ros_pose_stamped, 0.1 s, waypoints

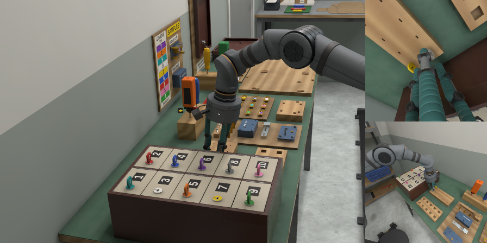R 650 -72 77, 18 1 -98, -98 0 -18, 36. Base. Camera 315 1107 755, 31 -85 -41, -95 -32 -6
pose: {position: {x: 0.6497, y: -0.0717, z: 0.0765}, orientation: {x: -0.705, y: 0.704, z: -0.061, w: 0.065}}
gripper: {position: 0.0357}
base: {forward: 0.0000, left: 0.0000, turn_left: 0.000}

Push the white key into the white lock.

pose: {position: {x: 0.6522, y: -0.0719, z: 0.0584}, orientation: {x: -0.704, y: 0.704, z: -0.059, w: 0.064}}
base: {forward: 0.0000, left: -0.0003, turn_left: 0.000}
